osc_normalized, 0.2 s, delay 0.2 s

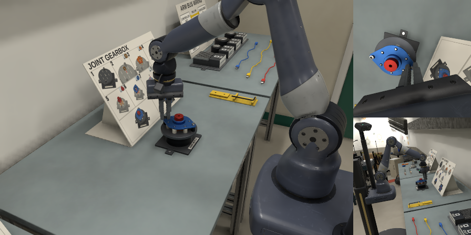R 505 -58 90, 0 -1 -100, 84 54 0, 9. Base. Camera 114 700 584, 36 -78 -51, -91 -42 0

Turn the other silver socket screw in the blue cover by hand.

[0.000, 0.000, 0.000, 0.004, -0.001, -0.667, 0.91, 0.000, 0.000, 0.000]
